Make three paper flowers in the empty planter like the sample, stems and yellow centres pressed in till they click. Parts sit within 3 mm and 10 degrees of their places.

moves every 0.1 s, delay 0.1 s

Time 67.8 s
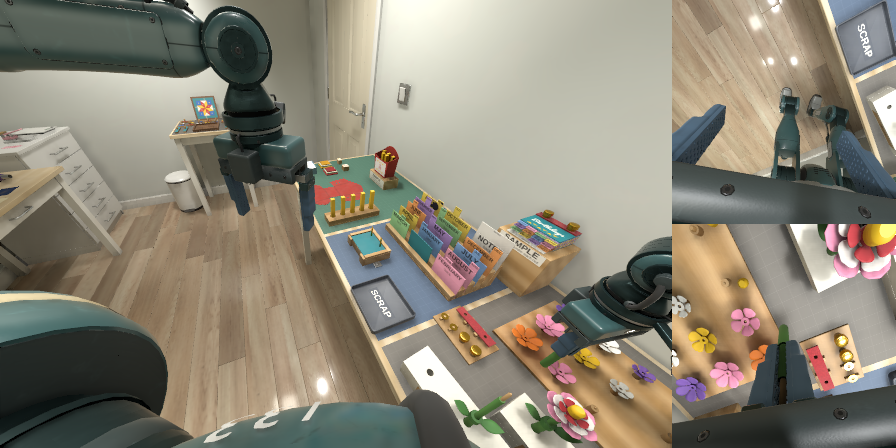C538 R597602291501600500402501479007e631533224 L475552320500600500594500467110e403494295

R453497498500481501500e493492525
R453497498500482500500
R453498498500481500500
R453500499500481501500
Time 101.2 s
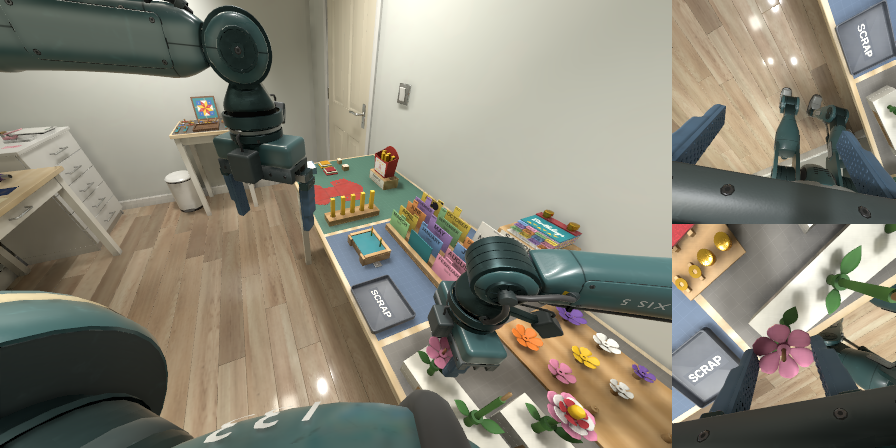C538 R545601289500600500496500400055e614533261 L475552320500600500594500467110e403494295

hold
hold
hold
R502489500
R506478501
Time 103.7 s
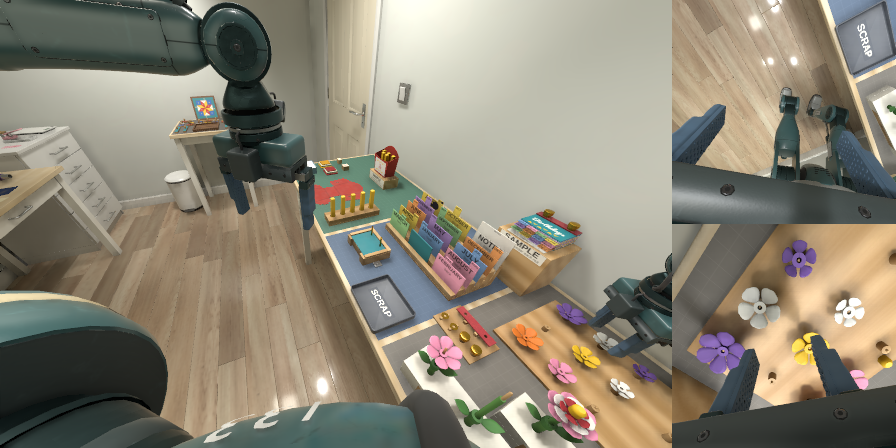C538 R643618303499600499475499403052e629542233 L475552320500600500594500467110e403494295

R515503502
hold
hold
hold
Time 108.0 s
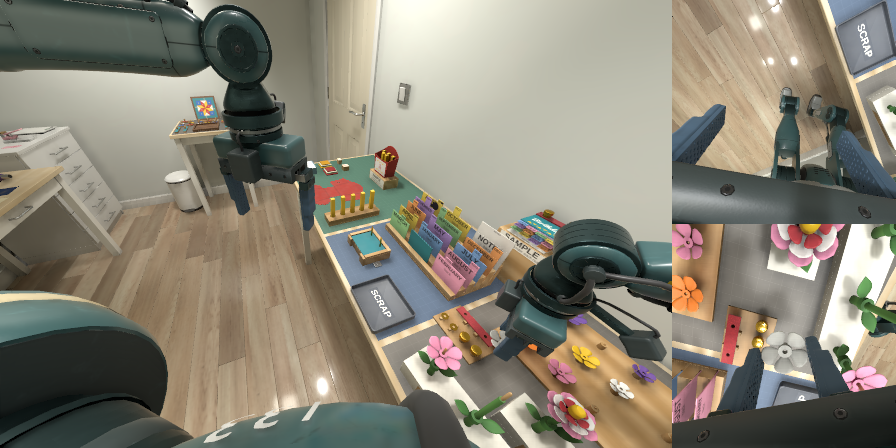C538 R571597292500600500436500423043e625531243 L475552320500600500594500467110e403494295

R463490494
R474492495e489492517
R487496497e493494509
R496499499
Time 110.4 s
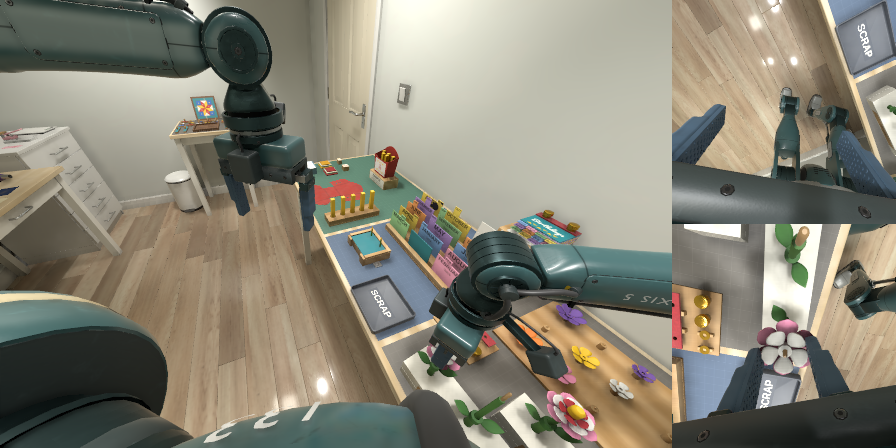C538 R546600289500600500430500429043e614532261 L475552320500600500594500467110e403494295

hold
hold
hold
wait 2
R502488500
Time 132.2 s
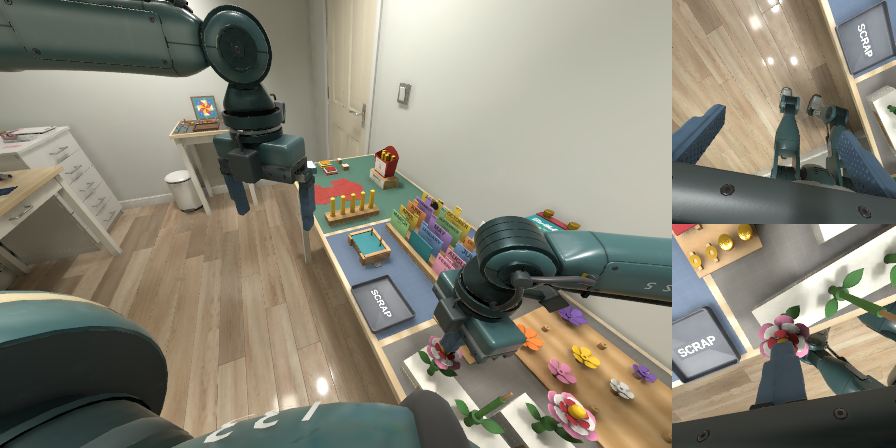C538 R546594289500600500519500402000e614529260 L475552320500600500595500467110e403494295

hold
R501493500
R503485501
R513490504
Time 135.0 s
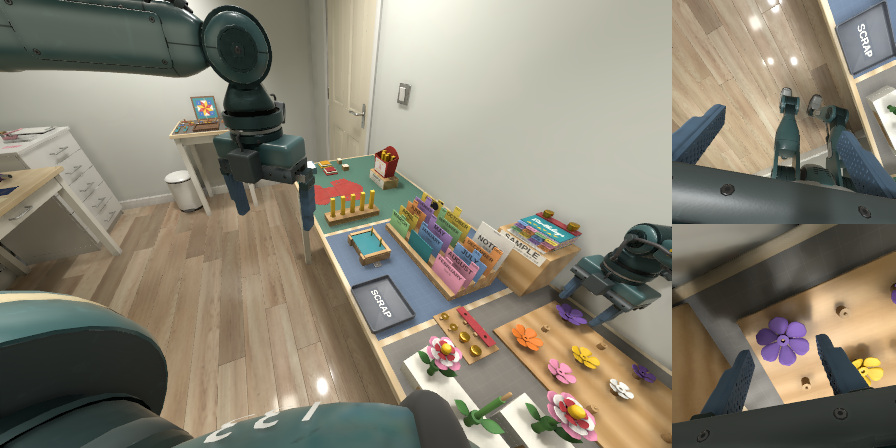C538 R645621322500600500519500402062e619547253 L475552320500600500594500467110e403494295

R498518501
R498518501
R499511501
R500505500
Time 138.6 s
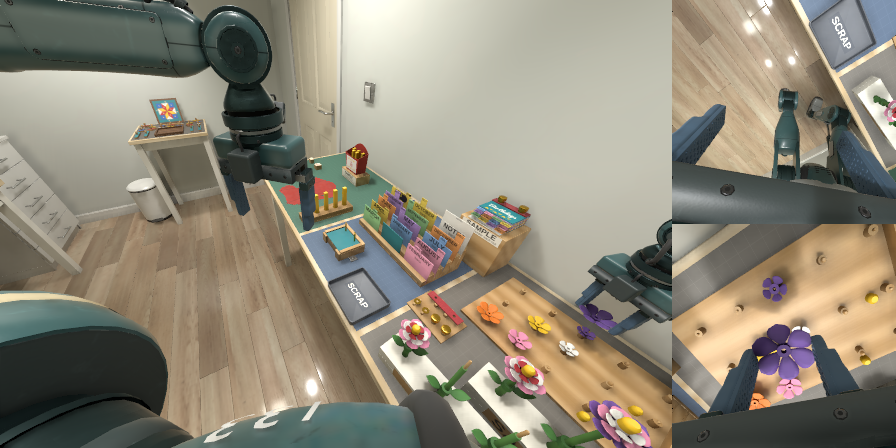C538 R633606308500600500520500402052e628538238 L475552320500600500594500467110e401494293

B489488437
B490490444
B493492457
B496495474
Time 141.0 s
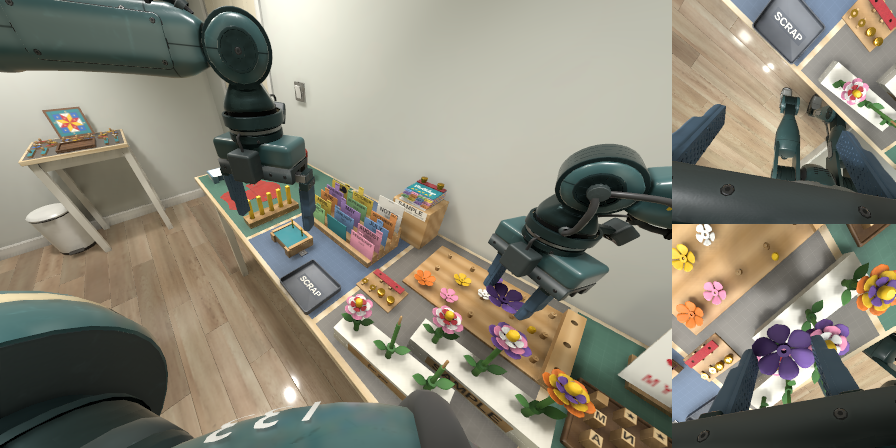C538 R569579301501600500528500404052e622525248 L475552320500600500595500467110e403494295

R445495494e475490532
R446498494500498501500e471492532
R448501495
R459505496
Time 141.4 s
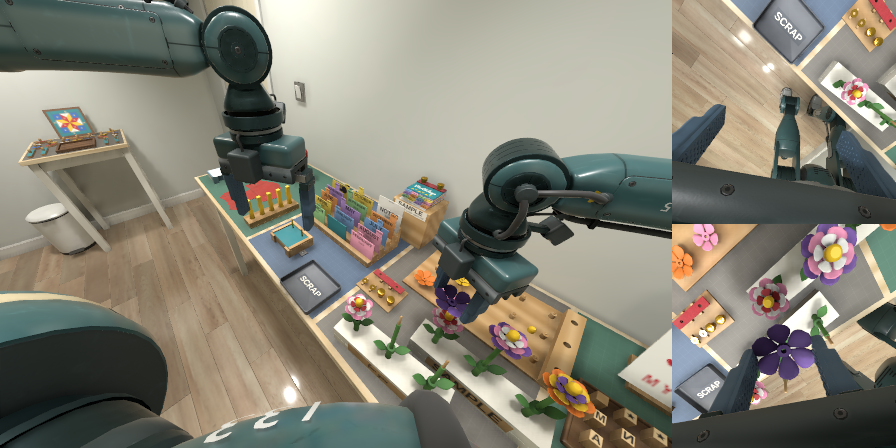C538 R543577298500600500530500405052e611520262 L475552320500600500594500467110e403494295

R471508497
R486506498
R496502499
R500500500
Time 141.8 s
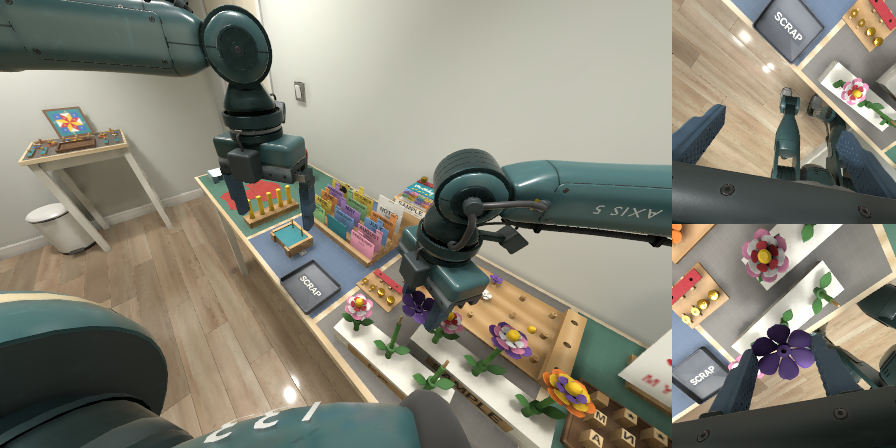C538 R532579297500600500530500405052e602520270 L475552320500600500594500467110e403494295

hold
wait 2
R496501500
R492503499
R489505499
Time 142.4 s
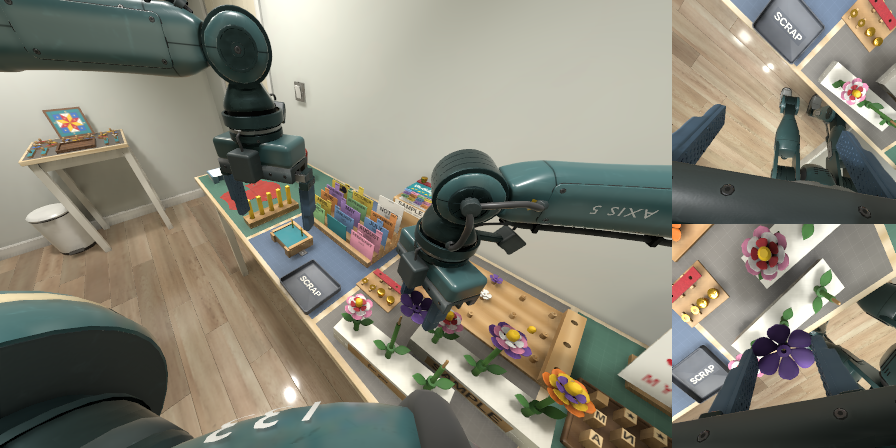C538 R531579297500600500530500405052e602520270 L475552320500600500594500467110e403494295

R488506499
R490506500
R494505500
R497503500
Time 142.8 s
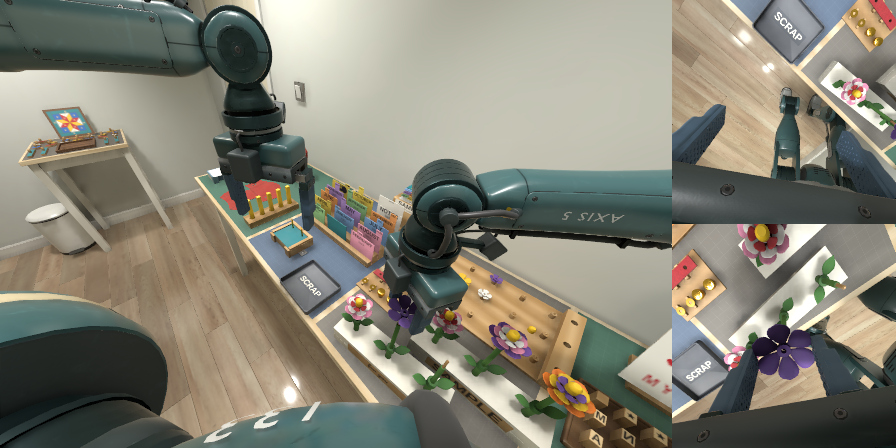C538 R527582296500600500530500405052e598521273 L475552320500600500595500467110e403494295

R499502500
R500503500
R500506500
R500510500
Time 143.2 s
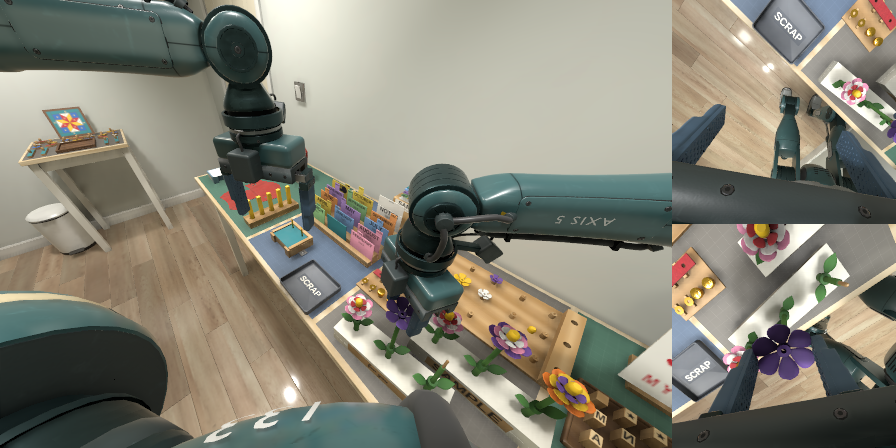C538 R526583296500600500530500405052e598521273 L475552320500600500594500467110e403494295

R500513500
R500512500
R500509500
R500505500
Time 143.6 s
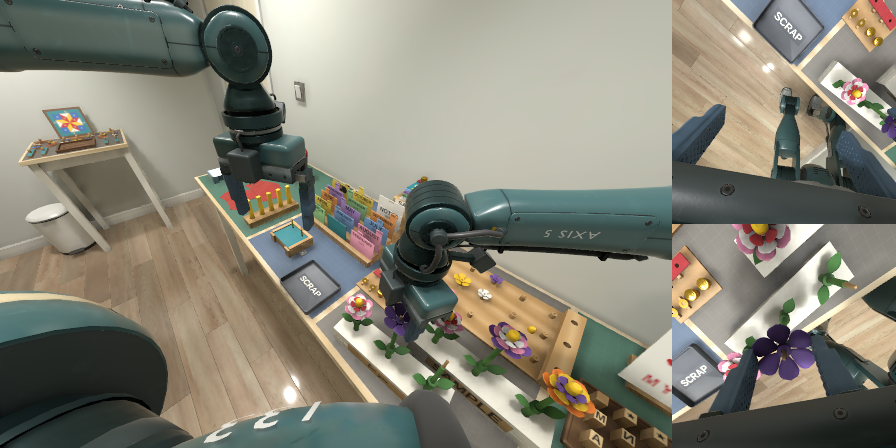C538 R526588296500600500530500405052e597524274 L475552320500600500594500467110e403494295

hold
hold
R500500500500500500508
hold
hold
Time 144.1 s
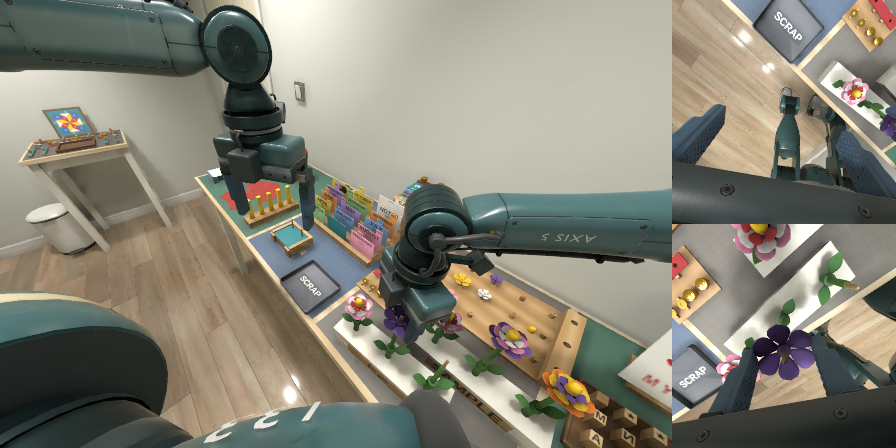C538 R526589296500600500530500405056e597525274 L475552320500600500594500467110e403494295

hold
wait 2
R502490501
R505481504500502500500
R514480511500505500500
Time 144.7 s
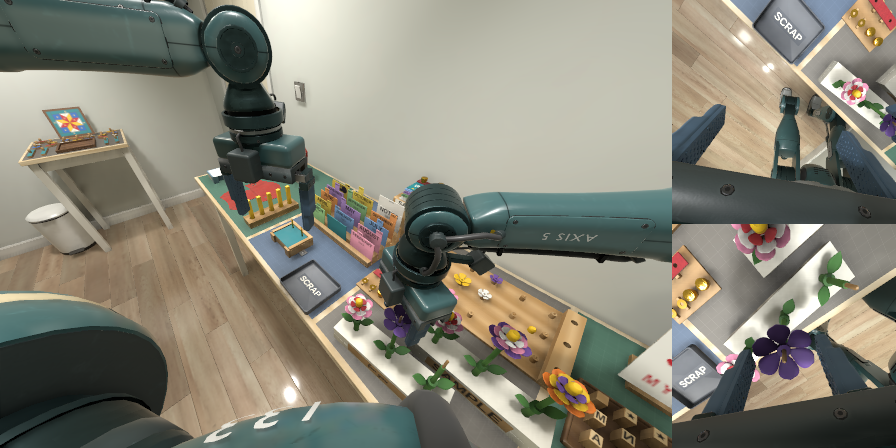C538 R526588296500600500530500405060e598524274 L475552320500600500594500467110e403494295

R525485520500508500492
R533495526500509500500e514496488
R537504530500509500500e514502489
R538512530500509499500
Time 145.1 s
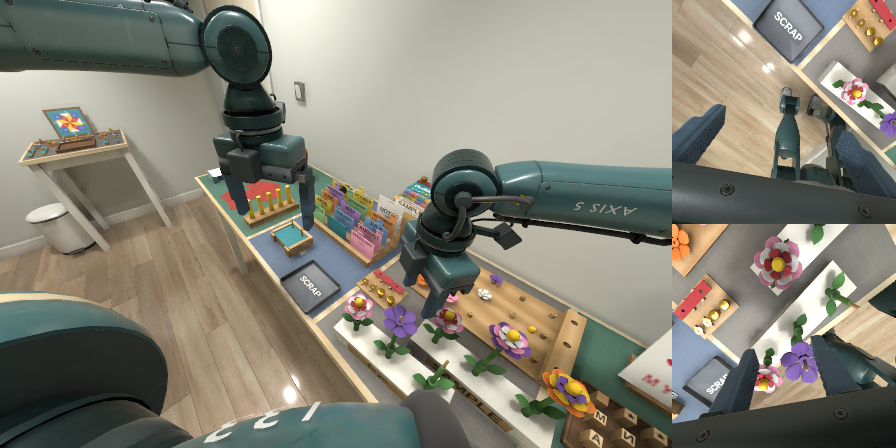C538 R536581304500600500520500402052e603521270 L475552320500600500594500467110e403494295

R538517530500509499500
R536522529500509500500
R534525528501510500500
R533529526501510500500
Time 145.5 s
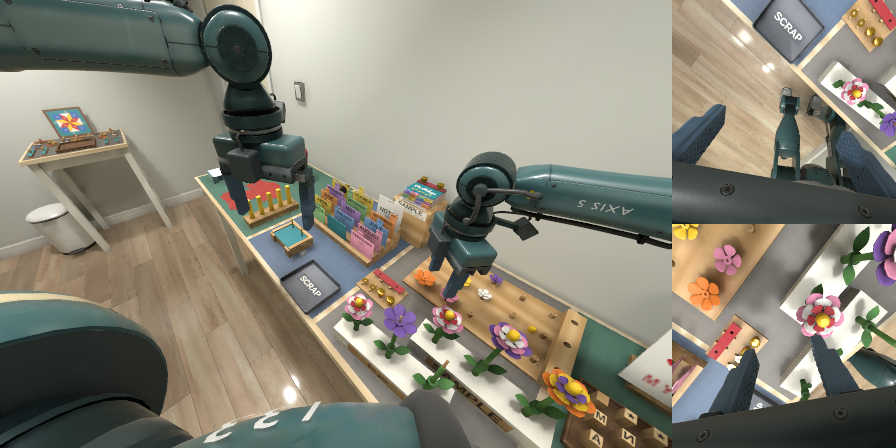C538 R552588317500600500507500400052e607526267 L475552320500600500594500467110e403494295

R531531525501509500500
R530533523500509499500
R527535522500509499500
R523538519501509500500
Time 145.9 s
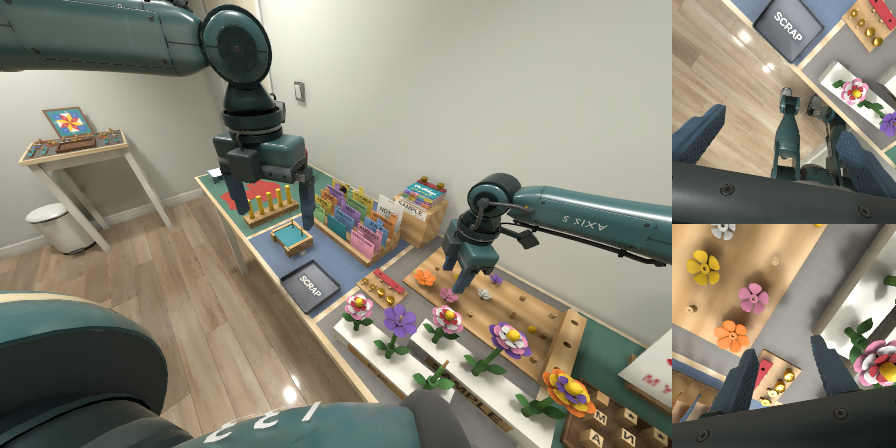C538 R566601328500600500493500400052e608534267 L475552320500600500594500467110e403494295

R519539516501508500500
R513533510500505500500
R507524506
R502513502
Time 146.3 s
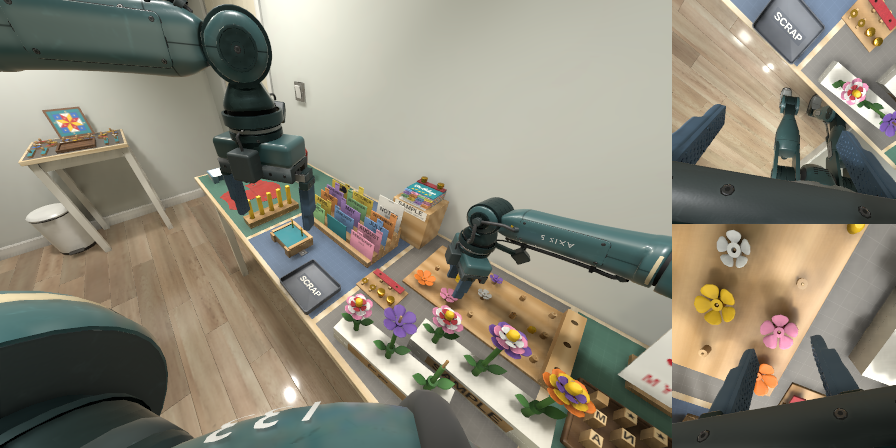C538 R574616334500600500482500402052e605543269 L475552320500600500594500467110e403494295

hold
hold
hold
hold
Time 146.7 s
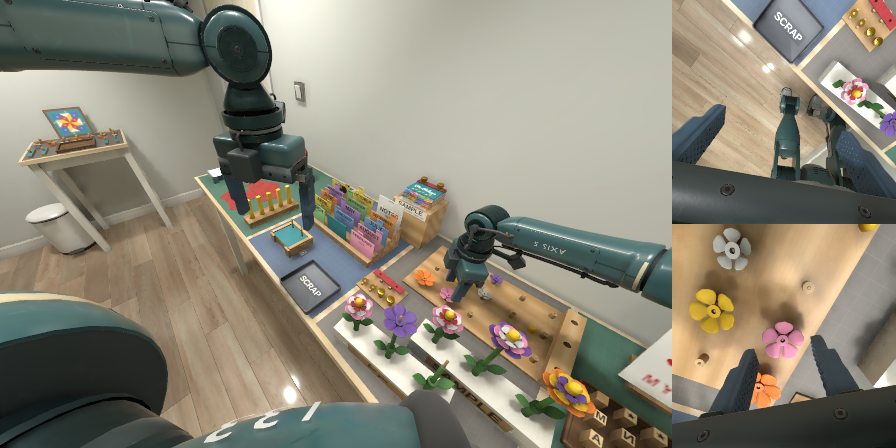C538 R574620335500600500482500402052e605545270 L475552320500600500594500467110e403494295

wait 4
R499509501501501500500
R499518501
R499519500
R500512500
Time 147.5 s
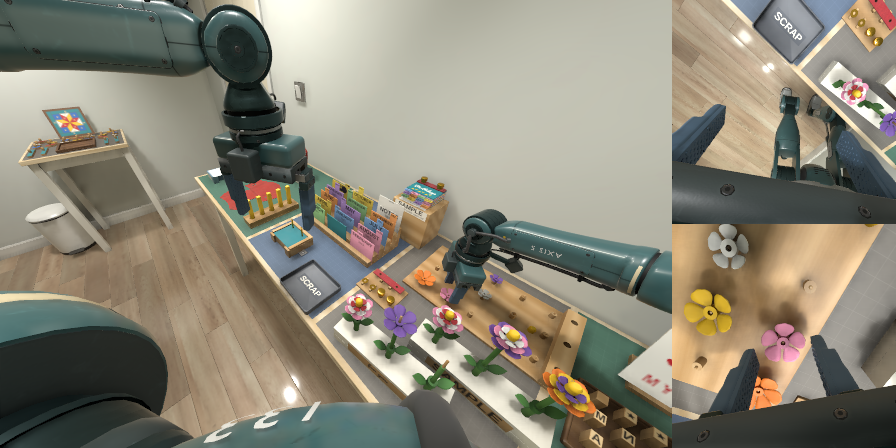C538 R574623336500600501481501402052e604547270 L475552320500600500594500467110e403494295

R500506500
hold
hold
R500500500500500500497
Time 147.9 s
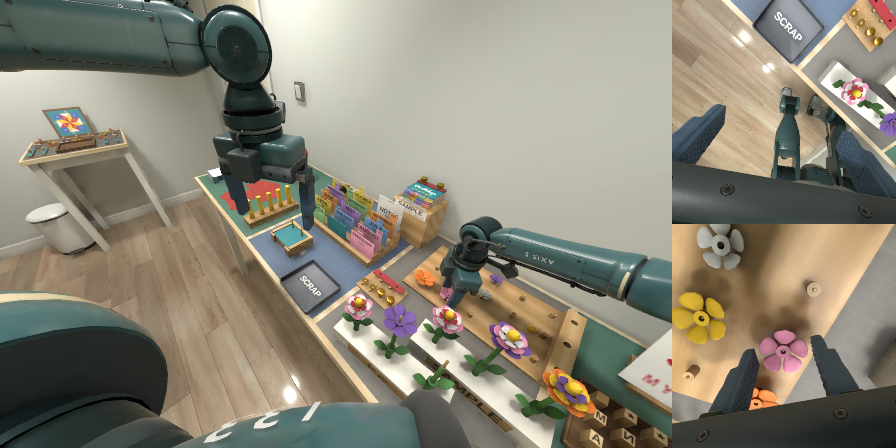C538 R574627336500600501481501402052e604548270 L475552320500600500594500467110e403494295

R500499500500500500496
hold
R500500500500501500497
hold
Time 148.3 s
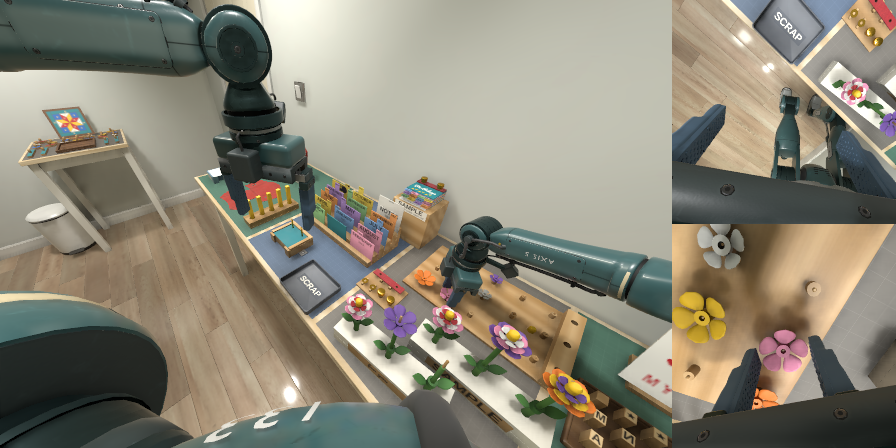C538 R574627336500600501481501402048e604548270 L475552320500600500594500467110e403494295

R500500500500500500497
hold
hold
hold
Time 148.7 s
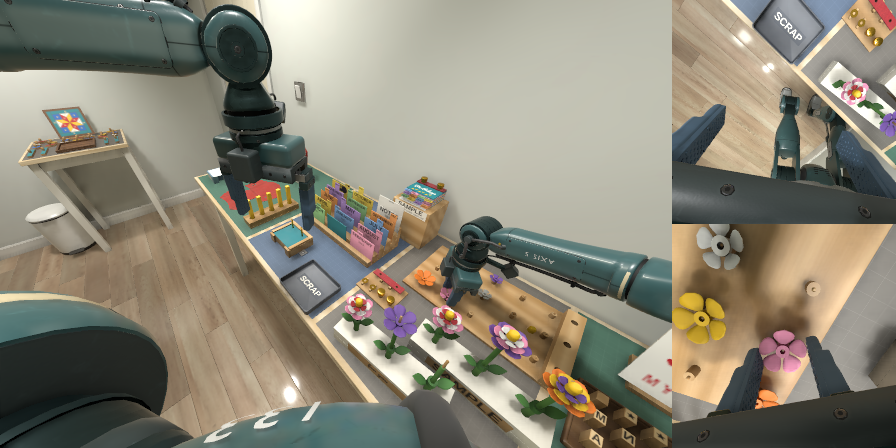C538 R574627336500600501480501402043e604548270 L475552320500600500594500467110e403494295

hold
R498488500
R495475499500498500500
R487464496500495500500e503477500
R477459493500493500500
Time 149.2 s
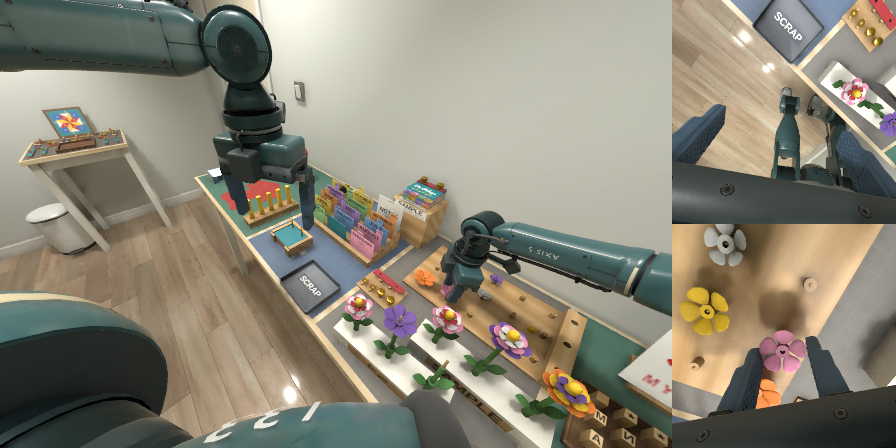C538 R573622335500600501481501402043e604546270 L475552320500600500594500467110e403494295

R471458489499492500500
R467460485499492500500
R465463481500492500500
R465466478500491500500
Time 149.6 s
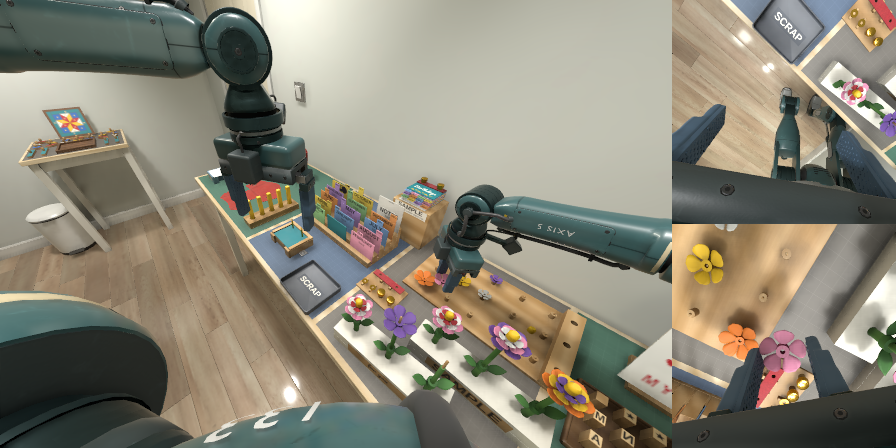C538 R562605331500600500492501400043e605536270 L475552320500600500594500467110e403494295

R465469473500491500500
R466472469499492500500
R468476464499492500500
R470479461500492500500
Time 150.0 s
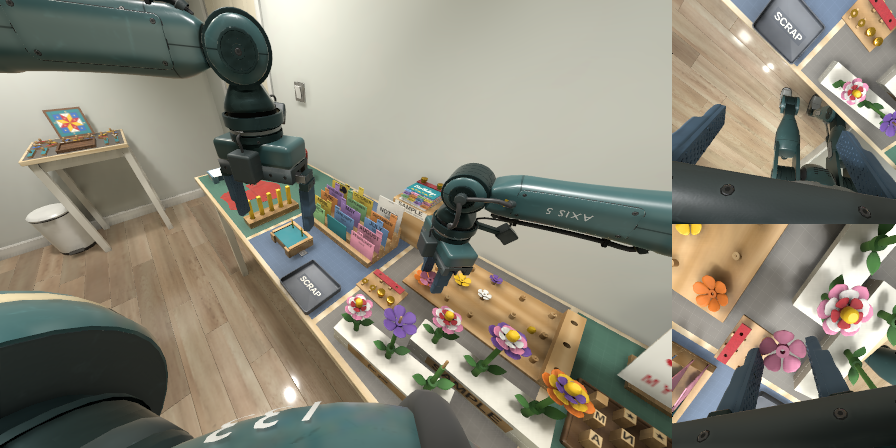C538 R547591319500600501505501400043e603528270 L475552320500600500594500467110e403494295

R472482459500492500500e497486499
R475482461499492500500e495485500
R479484469499495500500e494487501
R484486480e494490502
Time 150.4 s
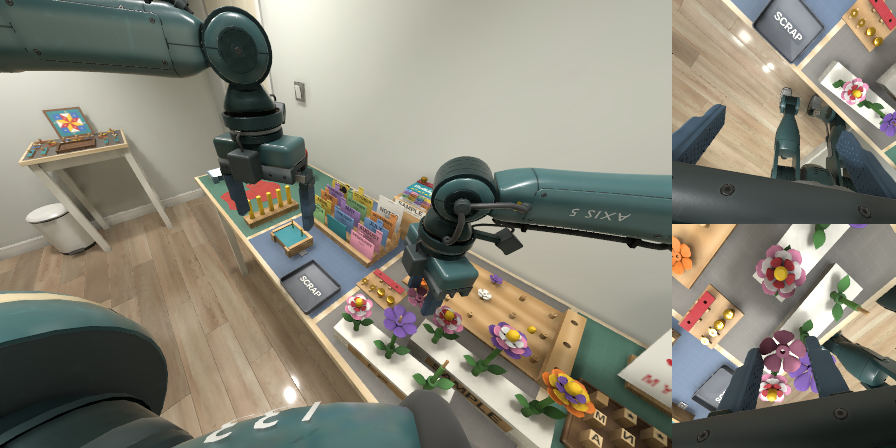C538 R535583302501600501517501402043e602522270 L475552320500600500595500467110e403494295

R491492490e497494501
hold
hold
hold
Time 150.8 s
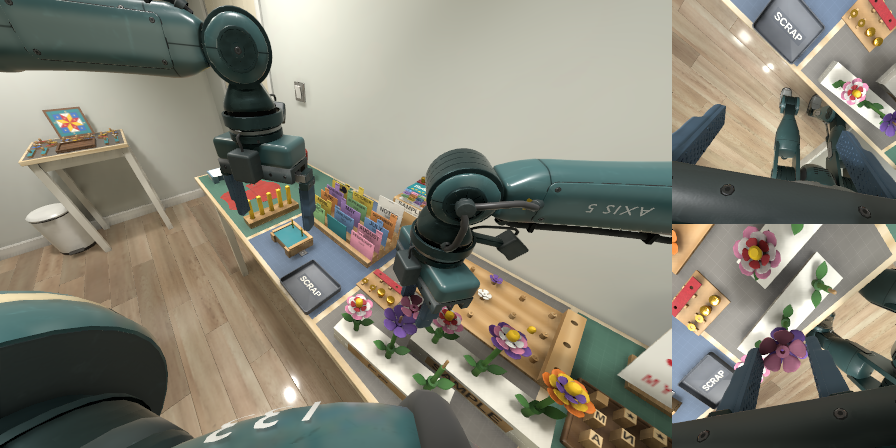C538 R530579296501600501519501402043e600519271 L475552320500600500594500467110e403494295

hold
R495503500
R490505499
R489507499
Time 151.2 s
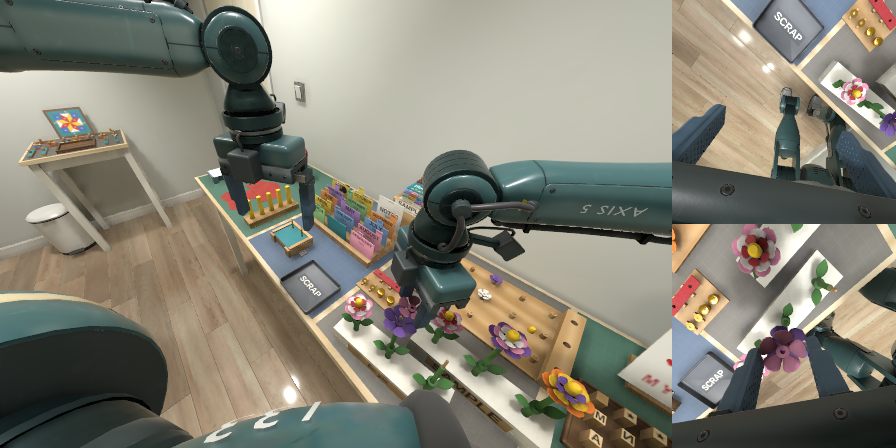C538 R529580296501600500519500402043e600519271 L475552320500600500594500467110e403494295

R491508499
R495506499
R499504500
R500505500
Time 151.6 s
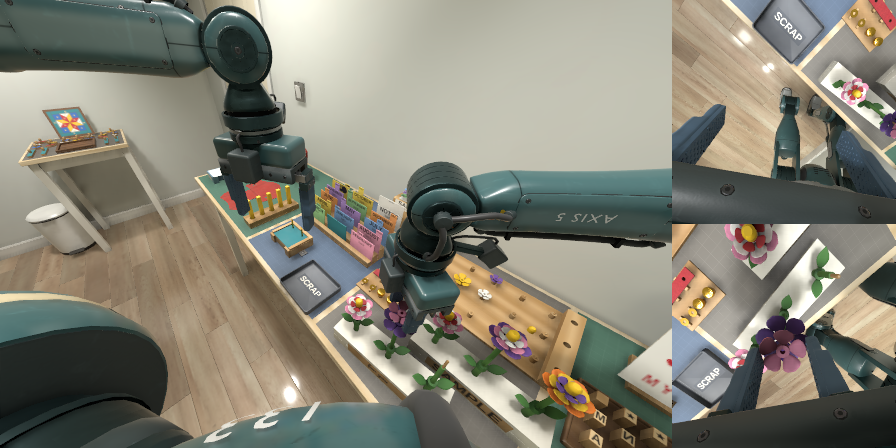C538 R526582296501600500519500402043e597520274 L475552320500600500594500467110e403494295

R500506500
R500507500
R500508500
R500507500
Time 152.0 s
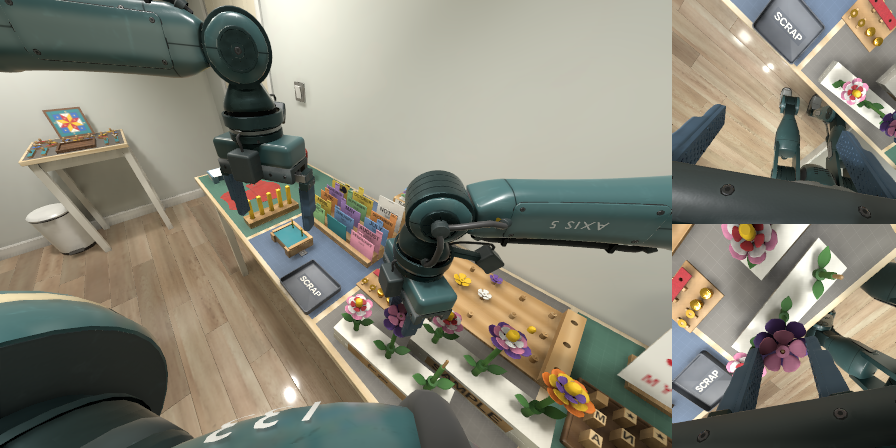C538 R526585296501600500519500402043e597522274 L475552320500600500594500467110e403494295

R500505500
R500503500
hold
hold
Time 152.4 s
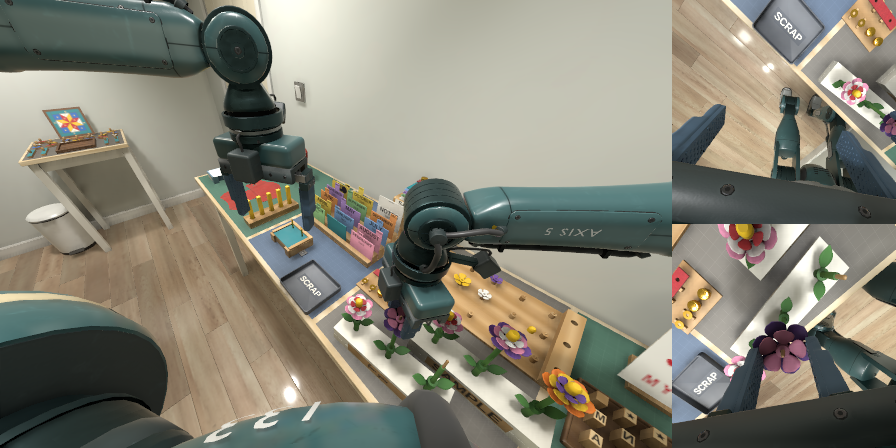C538 R526587296501600500519500402043e597523274 L475552320500600500594500467110e403494295

hold
R500500500500500500507
hold
hold
hold
